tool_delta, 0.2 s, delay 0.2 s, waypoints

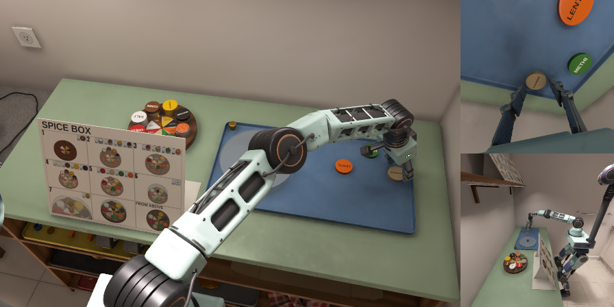R 443 998 705, 32 94 13, -41 1 91, 60. Base. Camera 1043, -4 79 61, 100 6 0

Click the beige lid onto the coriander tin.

R503499514499500499500 B500500500
